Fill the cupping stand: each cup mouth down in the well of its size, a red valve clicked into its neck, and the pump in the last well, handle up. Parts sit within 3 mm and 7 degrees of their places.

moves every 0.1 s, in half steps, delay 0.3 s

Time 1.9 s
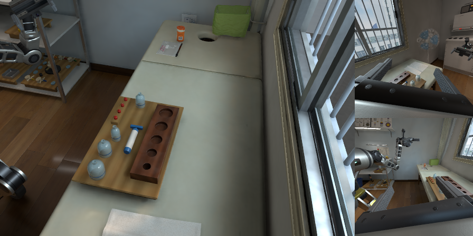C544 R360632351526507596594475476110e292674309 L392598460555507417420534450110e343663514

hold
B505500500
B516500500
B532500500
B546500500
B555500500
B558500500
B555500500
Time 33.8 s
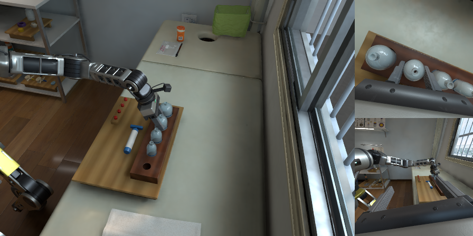C544 R396632335526507596594475476110e327674292 L494689436542591498496500400048e408651471

hold
hold
hold
hold
hold
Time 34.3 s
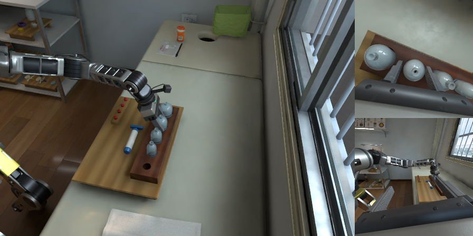C544 R396632335526507596594475476110e327674292 L494689436542591498496500400059e408651471

L485486501
L468474506
L447462513500498500500
L430458524502494501497
L418460538500490500500
L413472552499484502490
L416488563499480502500
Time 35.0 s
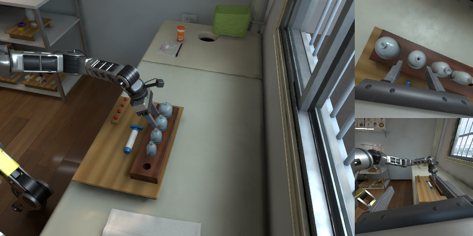C544 R396632335526507596594475476110e327674292 L483682439543590499498500400056e403649481

L420500569500480500488
L422510574500480500500
L426514575499480502496
L433520569499482502500
L442524560499486502500
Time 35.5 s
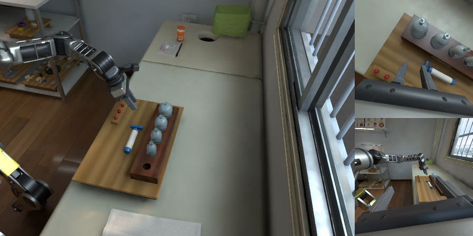C544 R396632335526507596594475476110e327675292 L459680457543590507516500401030e386638502

L460524541500492500500
L479522524500496500500
L490518511
L496512505
hold
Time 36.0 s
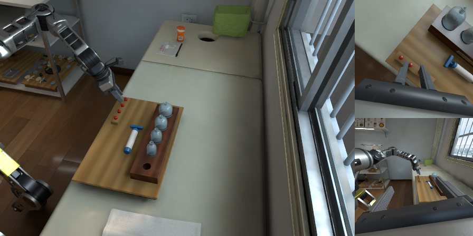C544 R396632335526507596594475476110e327675292 L449685468542590511525500403030e373618510

hold
hold
L504510499
L508522501
L508530501
L506530502
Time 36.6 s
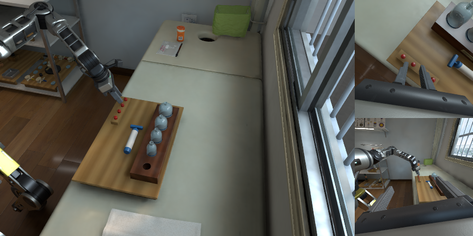C544 R396632335526507596594475476110e327674292 L448687469542590511525500403030e373618510

L504526501
L502520501
L500512500
hold
hold
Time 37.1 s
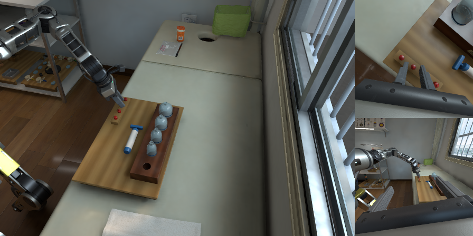C544 R396632335526507596594475476110e327674292 L450694469542590511525500403030e376622509

L500500500502500501470
hold
L500500500500500500500
hold
hold
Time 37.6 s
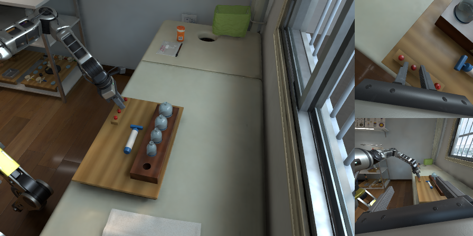C544 R396632335526507596594475476110e327674292 L450695469541590511525501403016e376623509

hold
L500482500
L503462499
L517452495500502500500
L533454491500504500500
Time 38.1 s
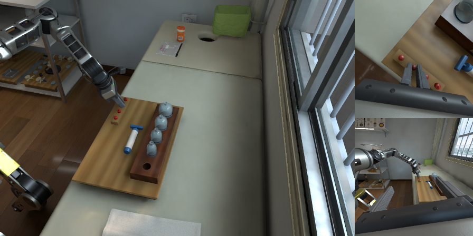C544 R396632335526507596594475476110e327674292 L450694469542590511525500403012e375622509

L557454482500506500500
L577452475500508500500
L589454472500510500500
L591454471500512500500
L591456471501512498500
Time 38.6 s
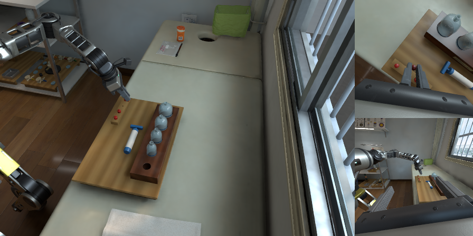C544 R396632335526507596594475476110e327674292 L461681466542590509521500402012e382632506

L591460471501510498500
L584468473501508498500
L575476476501506498500
L555488484
L535500491
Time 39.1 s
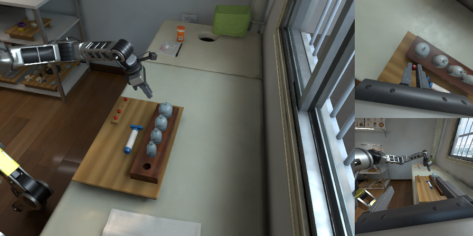C544 R396632335526507596594475476110e327674292 L485670458542591504511500401012e401645486

L518508498
L507510498501502498500
hold
hold
hold
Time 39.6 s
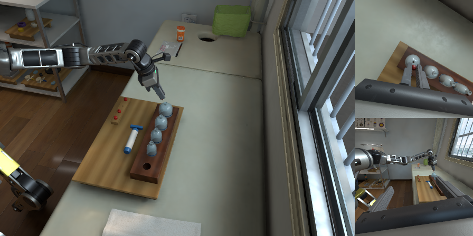C544 R396632335526507596594475476110e327674292 L493670455543590504509500400012e406644478

L512506502
L520512503
L516518502
L508518501
L502520501
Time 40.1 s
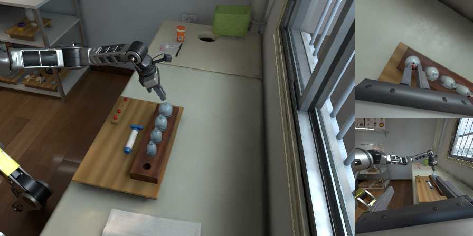C544 R396632335526507596594475476110e327674292 L495671456543590504509500400012e407644477

L500522500
L499528502
L499530502
L499528502
hold
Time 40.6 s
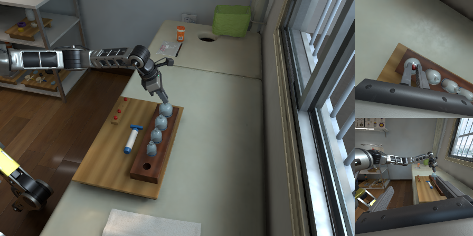C544 R395631335526507596594475476110e327674292 L496675456544590503509500400012e407646477

hold
L497510501
L497502501501498504515
L499500502
L500498500
hold
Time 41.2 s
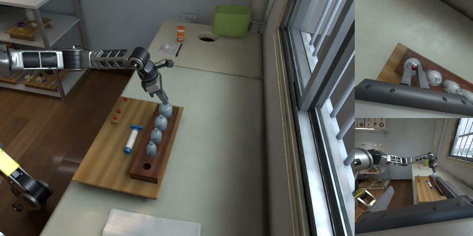C544 R396632335526507596594475476110e327675292 L496676456543590504509500400021e407646477

hold
L500500500
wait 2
L482490502
L461482507
L435484521500496500500
L415496535500490500500
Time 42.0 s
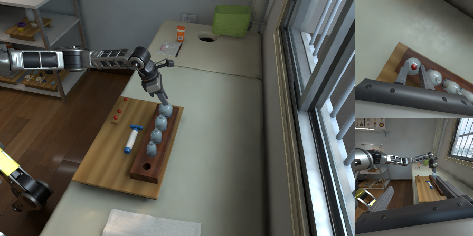C544 R396632335526507596594475476110e327674292 L496676456543590504509500400027e406646477

L403510546500484500500
L401518551499482502503
L403524556499482502500
L406528555499482502500
L411534551499484502500
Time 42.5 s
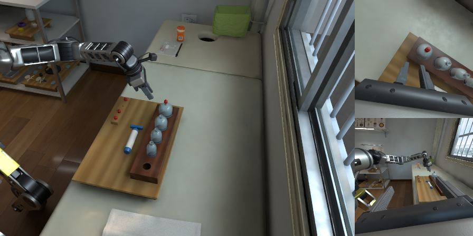C544 R396632335526507596594475476110e327674292 L476675464543590508518500402027e390642498

L422536544499486502500
L444532531
L466526518499496502500
L484520509
L494514504
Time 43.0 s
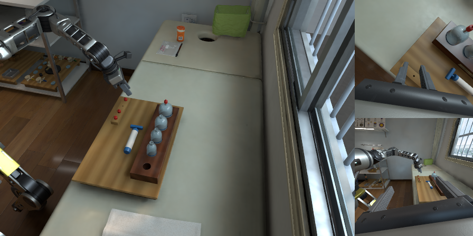C544 R396632335526507596594475476110e327674292 L453683477541590514532500405030e372615509

hold
hold
hold
L506512502
L509524503
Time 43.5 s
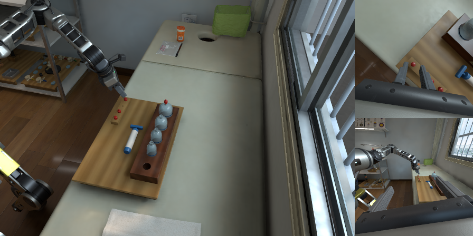C544 R396632335526507596594475476110e327674292 L450686479540590514533500405030e372613509

L508530503
L506528502
L502526501
L500522500
hold
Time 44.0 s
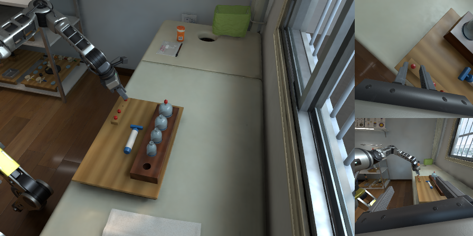C544 R396632335526507596594475476110e327674292 L452691479540590514533500405030e374617509

L500504500
hold
L500500500500500500470
hold
hold
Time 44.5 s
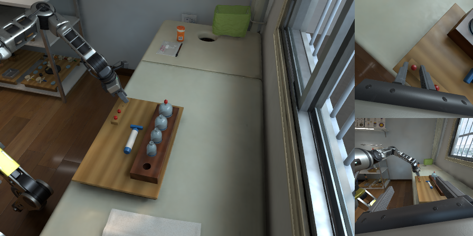C544 R396632335526507596594475476110e327674292 L452695479540590514532500405030e374618509

hold
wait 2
L502482501
L503464499
L511456487500502500500
L523458472500506500500
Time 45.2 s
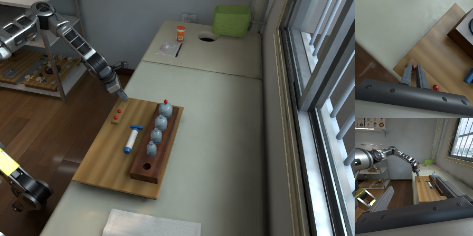C544 R396632335526507596594475476110e327674292 L452694479540590514532500405013e374617509

L540460455500512500500
L556458439500516500500
L564460429500520500500e563608461
L564462428500520500500
L565462426501520498500
